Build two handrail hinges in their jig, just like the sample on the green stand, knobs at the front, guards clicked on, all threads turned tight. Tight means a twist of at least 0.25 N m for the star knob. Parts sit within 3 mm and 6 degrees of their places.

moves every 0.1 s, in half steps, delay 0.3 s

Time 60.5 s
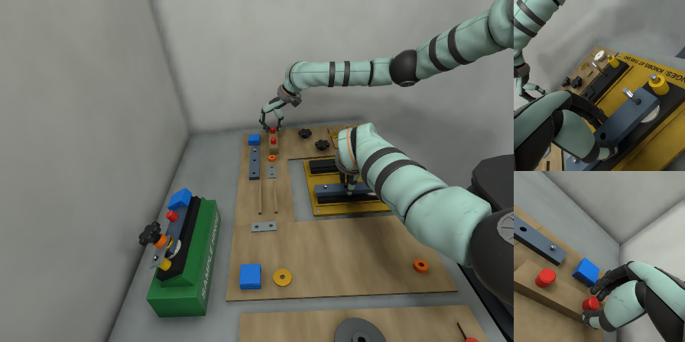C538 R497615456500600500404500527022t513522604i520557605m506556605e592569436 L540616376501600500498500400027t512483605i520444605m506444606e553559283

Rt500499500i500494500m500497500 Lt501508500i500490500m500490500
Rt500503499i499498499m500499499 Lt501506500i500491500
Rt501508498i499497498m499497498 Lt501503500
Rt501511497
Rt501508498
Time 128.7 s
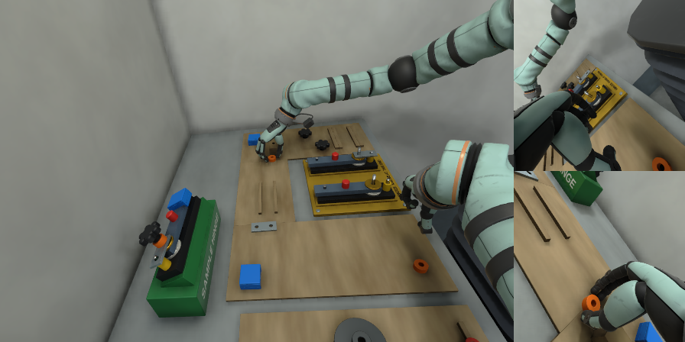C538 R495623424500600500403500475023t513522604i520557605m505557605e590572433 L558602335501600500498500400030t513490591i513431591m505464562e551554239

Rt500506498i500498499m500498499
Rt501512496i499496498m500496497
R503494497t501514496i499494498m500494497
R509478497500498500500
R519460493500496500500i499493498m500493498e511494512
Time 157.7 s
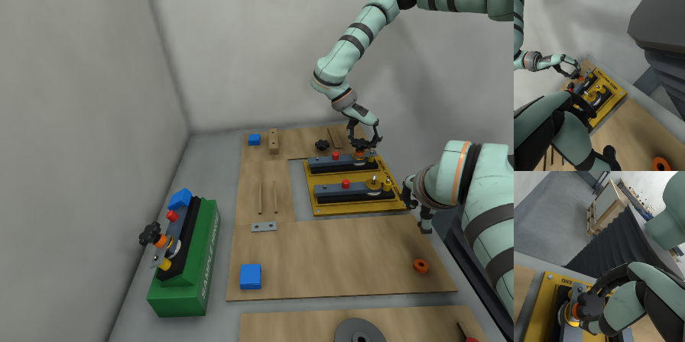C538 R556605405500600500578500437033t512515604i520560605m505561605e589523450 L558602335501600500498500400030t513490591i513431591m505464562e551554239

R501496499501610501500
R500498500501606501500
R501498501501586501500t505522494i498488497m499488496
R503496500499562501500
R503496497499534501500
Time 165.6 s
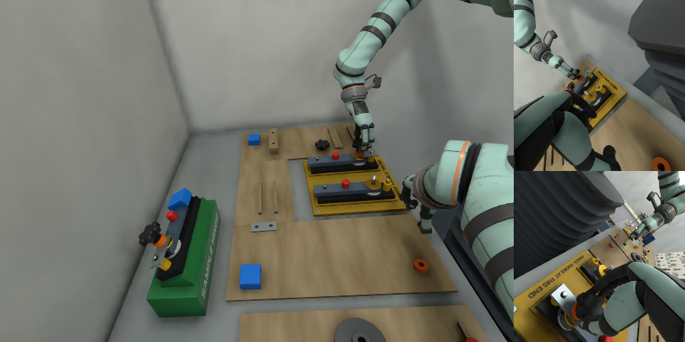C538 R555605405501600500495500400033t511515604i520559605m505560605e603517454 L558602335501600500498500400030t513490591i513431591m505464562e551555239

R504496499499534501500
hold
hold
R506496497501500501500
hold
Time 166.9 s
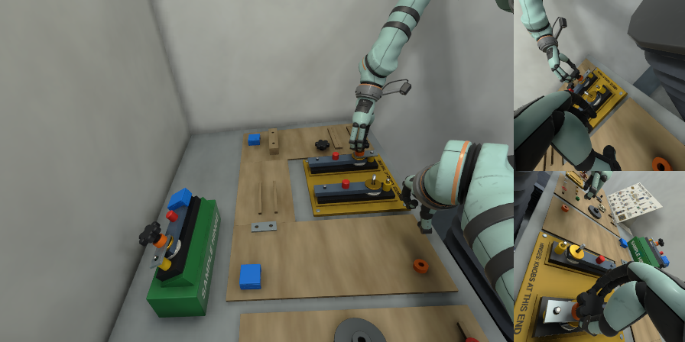C538 R555605405500600500440500420037t512513604i520562605m505563605e611511454 L558602335501600500498500400030t513490591i513431591m505464562e551555239

Rt501490500i500512500m500512500
Rt501492500m500510500
Rt500496500i500507500m500506500
Ri500502500
hold
R501498499500496500500
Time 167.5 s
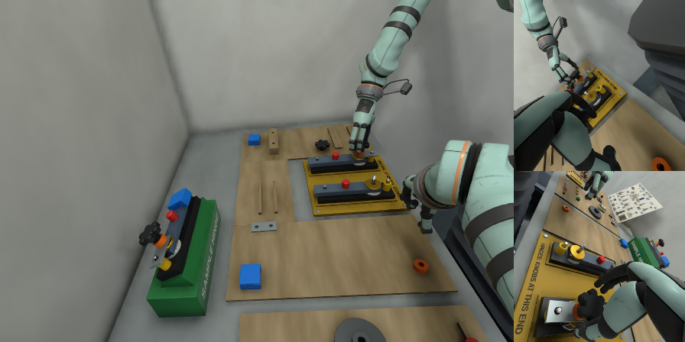C538 R555605405500600500440500420057t513504604i520573605m505574606e611510454 L558602335501600500498500400030t513490591i513431591m505464562e551555239

R503496500501478499500
R504496499501452499500
R503496497500424500500
R503496497499402501500e452530496
R503496497499392501500
R504496499500390500500
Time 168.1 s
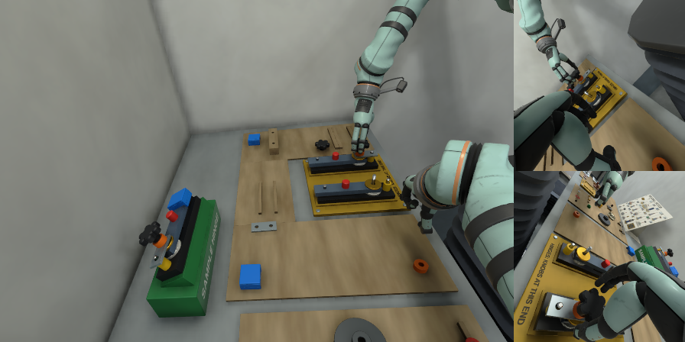C538 R556605406501600501455501410058t512504604i520574605m505574606e610512454 L558602335501600500498500400030t513490591i513431591m505464562e551555239

R506498500501390499500
R503496500503390500500
R501496501503390500500e428524472
R501498501503390500500
R501498501503390500500
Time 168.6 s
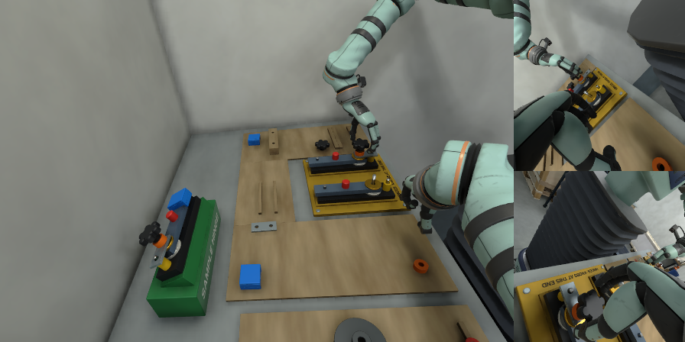C538 R556605405500600499551499414058t512504604i520574605m505574606e595521452 L558602335501600500498500400030t513490591i513431591m505464562e551554239

R501496501503390500500
R501496501501388501500
R501498501501390501500
R500498503503390503500
R497496500501390501500
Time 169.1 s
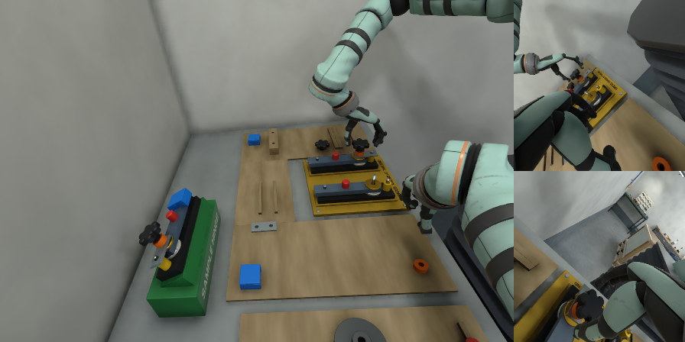C538 R556605406500600499600500501058t512504604i520574605m505574606e580527445 L558602335501600500498500400030t513490591i513431591m505464562e551554239

R499496499501390501500
R500498497501392501500
R500498497501392501500
R500498497500396500500
R501496499500416500500
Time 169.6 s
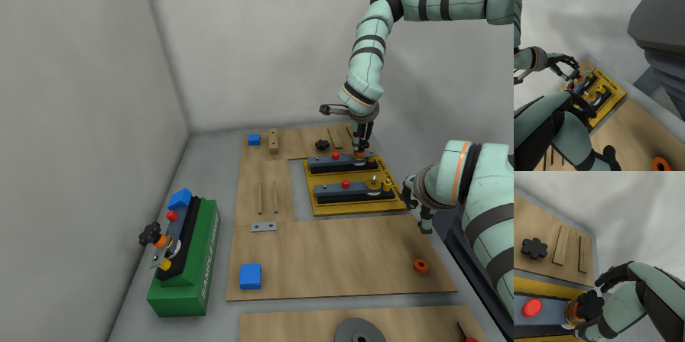C538 R556605407500600499548500588058t512504604i520574605m505574606e576530443 L558602335501600500498500400030t513490591i513431591m505464562e551554239

R501496499501438501500
R501498499500468503500
R501498499499490501500
hold
hold
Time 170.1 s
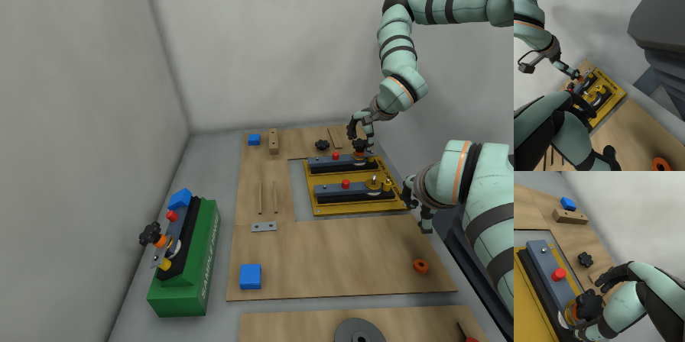C538 R555605407500600501465500594058t512504604i520574605m505574606e587534448 L558602335501600500498500400030t513490591i513431591m505464562e551554239

R501498499500500500500t500503500i500497500m500497500
R503498497500496500500t500505500i500495500m500495500
Rt500505500i500495500
R501496499500496500500t500505500i500495500m500495500
Rt500504500i500495500m500495500
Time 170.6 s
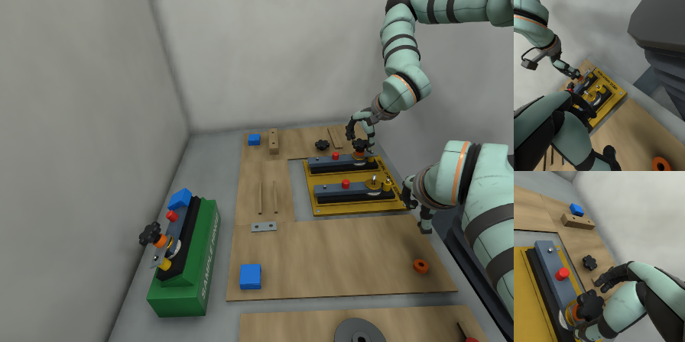C538 R555605407500600500460500592057t512504604i520574605m505574606e588534449 L558602335501600500498500400030t513490591i513431591m505464562e551554239

R501498499500498500500t500504500i500495500m500495500
R501498499500498500500t500504500i500495500m500494500
R501498499501498501500t500504500i500495500m500494500
Rt500499500i500495500m500494500e494494500
R501496499500502500500i500495500m500499500
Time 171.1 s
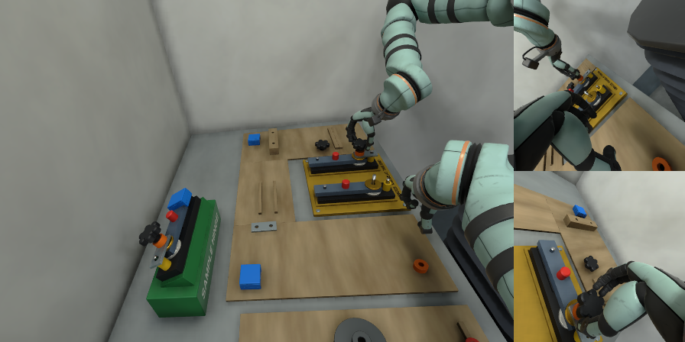C538 R555605407500600500457500590042t513511605i520565605m505566606e589534449 L558602335501600500498500400030t513490591i513431591m505464562e551554239

R503496497500522500500t501506500i500498500m500497499
R504498499500548500500t501517498i499495499m500493498
R504498499500576500500t502525495i499491498m500488496
R504496499500598500500t503526493i499490497m499488495
R504496499500608500500t503526493i499487497m499485495
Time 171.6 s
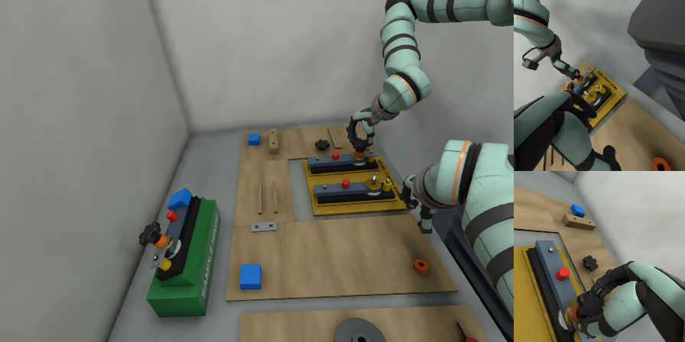C538 R555605407500600500463500593037t512511605i520561606m505562606e587533448 L558602335501600500498500400030t513490591i513431591m505464562e551554239

R503496497501610499500t504526493
R503496497501610499500
R504496499500612500500
R504496499499612501500
R503496497500612500500
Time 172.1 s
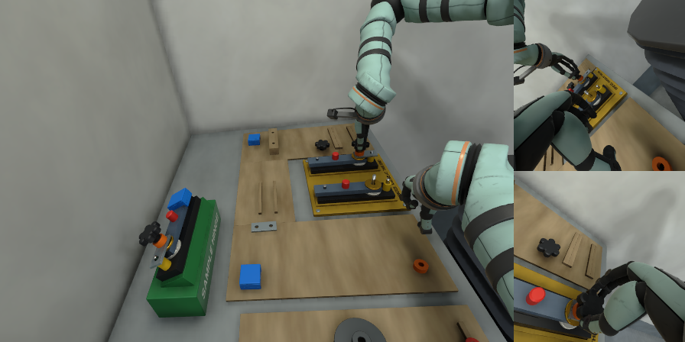C538 R556605407500600500548500587033t511515604i520559605m505561605e576530442 L558602335501600500498500400030t513490591i513431591m505464562e551554239

R503496497500610500500
R503498497500610500500
R503498497500612500500
R503496497500612503500
R501496499500610503500
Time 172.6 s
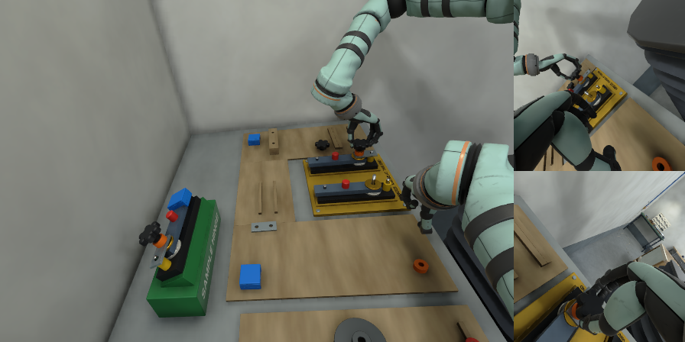C538 R556605406500600500600500502033t512514605i520559605m505560606e579527445 L558602335501600500498500400030t513490591i513431591m505464562e551554239

R501496499500610500500e562468524
R500498497500610500500
R501498499500612503500t506526493
R500496500500612503500
R501496501500608500500
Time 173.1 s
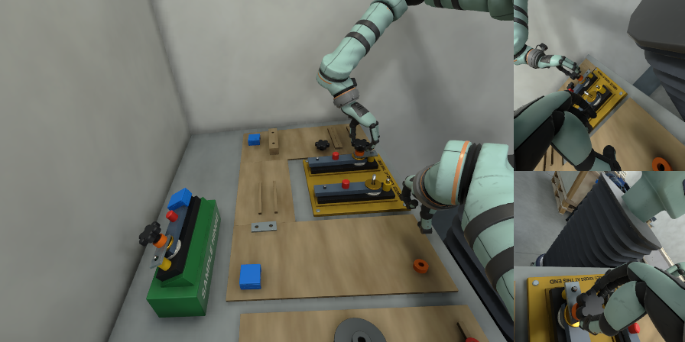C538 R556605405501600500552500414033t511514605i520559605m505560606e594521452 L558602335501600500498500400030t513490591i513431591m505464562e551554239

R501498501501586501500
R503498500501562501500
R504496499499534501500
hold
R504496499501502501500
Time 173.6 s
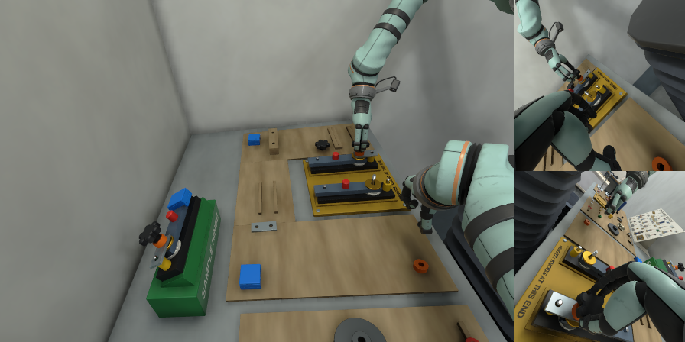C538 R555606405501600500458501409033t512515605i520559605m505560606e609512454 L558602335501600500498500400030t513490591i513431591m505464562e551554239

hold
hold
Rt503520496i498491498m500489497
Rt501507499i499497499m500496499
Rt500499500i500501500m500501500
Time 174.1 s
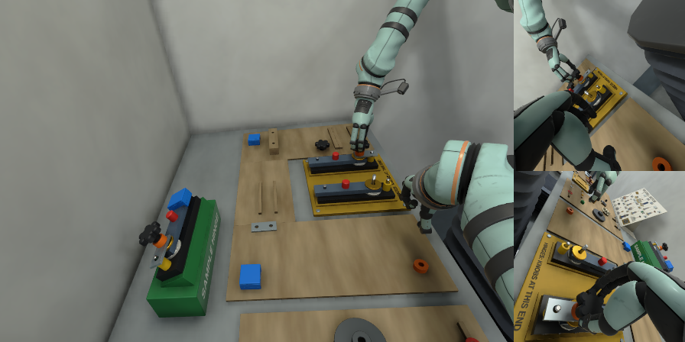C538 R555606405500600500444500417033t513515605i520559605m505560606e610511454 L558602335501600500498500400030t513490591i513431591m505464562e551554239

Rt500499500i501501500
Rt500499500i501501500m500501500
R504498499t501498500i500502500m500502500
Rt501495500i500506500m500506500
Rt501491500i500512500m500512499
hold
Rt500496499m500506499
R501496499500496500500t500499500
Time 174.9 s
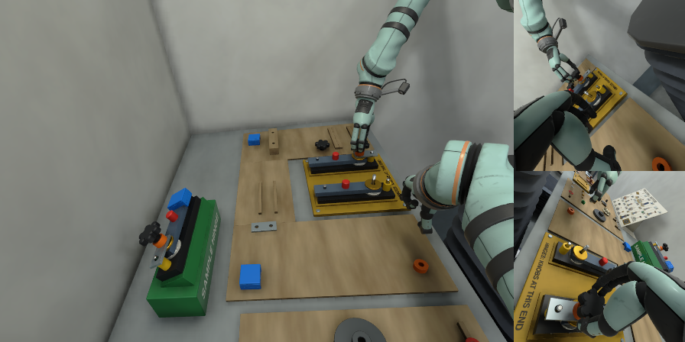C538 R555606405500600500444500417044t513510605i520566606m506566606e610511454 L558602335501600500498500400030t513490591i513431591m505464562e551554239

R501496499500478500500
R503496497500456500500
R503494497500428500500
R504496499500406500500e455528496
R504496499500398500500
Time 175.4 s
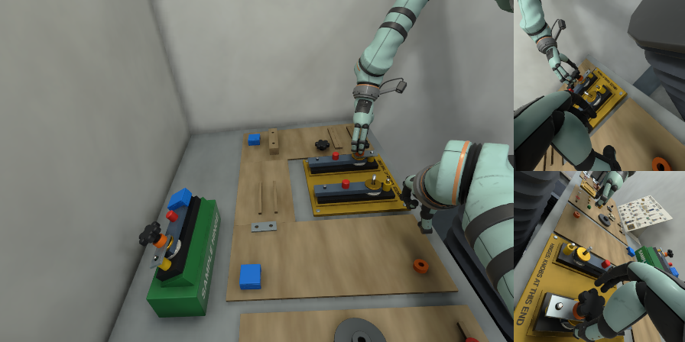C538 R556606405500600500455500411058t513504605i520574606m506575605e610512454 L558602335501600500498500400030t513490591i513431591m505464562e551554239

R504496499500398500500
R504498499501398499500
R503498500503396500500
R501496501503396500500e434524475
R503496503503396500500
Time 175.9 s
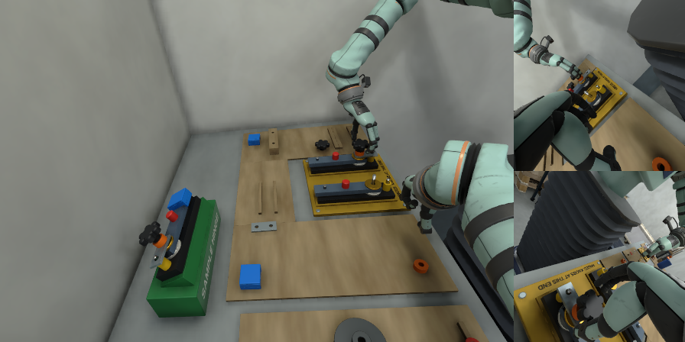C538 R556605405500600499541499409058t513504605i520574606m506575605e599519453 L558602335501600500498500400030t513490591i513431591m505464562e551554239

R503498503503396500500
R501498501503398500500
R501496501503398500500
R500496500501396501500
R499498501501396501500
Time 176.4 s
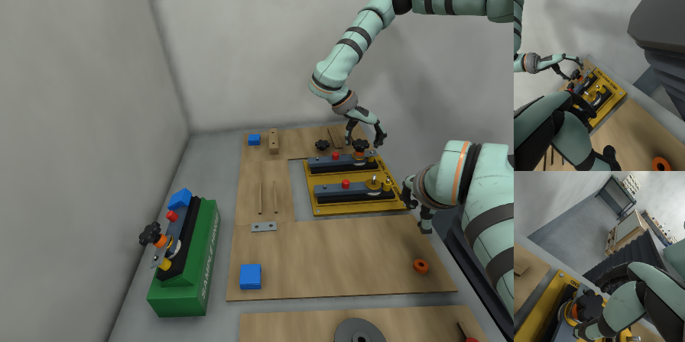C538 R556605406500600499599500483058t513504605i520574606m506575605e583526447 L558602335501600500498500400030t513490591i513431591m505464562e551554239

R500498500501400501500
R500496500501420501500
R501496499501444501500
R501498499501470501500
hold
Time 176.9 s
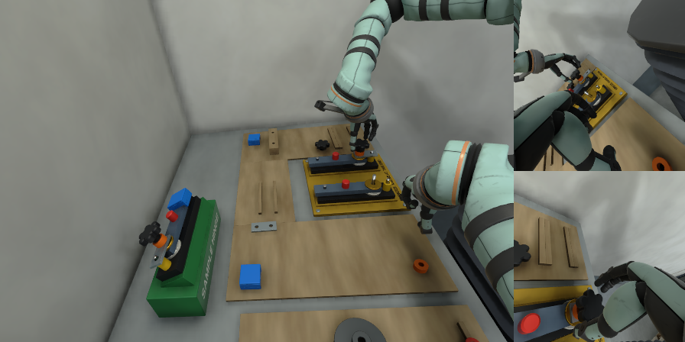C538 R556605407500600499570500571058t513504605i520574606m506575605e576529442 L558602335501600500498500400030t513490591i513431591m505464562e551554239

hold
hold
R501496499500500500500t500504500i500496500m500495500
R501496499500498500500
Rm500495500
R503498497500498500500t500503500i500496500m500495500
